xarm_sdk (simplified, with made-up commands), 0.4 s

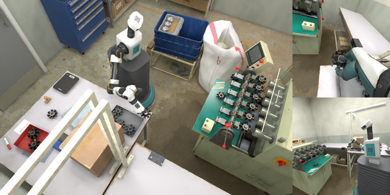R 569 -374 927, 6 30 -95, 98 -21 -1, 13, tips 15 27 124, 15 64 125, 6 45 62, -10 42 56, -22 41 51. Base. Camera 1167 -946 2469, -37 38 -85, 71 70 0
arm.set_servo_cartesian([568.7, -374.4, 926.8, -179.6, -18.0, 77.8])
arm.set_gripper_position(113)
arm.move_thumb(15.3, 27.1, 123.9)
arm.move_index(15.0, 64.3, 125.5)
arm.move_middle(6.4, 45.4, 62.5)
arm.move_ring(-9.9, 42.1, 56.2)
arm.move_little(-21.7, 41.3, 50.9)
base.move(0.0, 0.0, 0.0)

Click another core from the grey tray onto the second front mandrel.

arm.set_servo_cartesian([591.4, -323.8, 939.4, -179.8, -18.0, 59.6])
arm.set_gripper_position(0)
arm.move_thumb(18.7, 57.4, 112.3)
arm.move_index(21.0, 34.1, 112.4)
arm.move_middle(6.4, 45.5, 62.6)
arm.move_ring(-10.4, 41.6, 56.8)
arm.move_little(-21.3, 41.4, 50.8)
base.move(0.1, 0.0, 0.0)
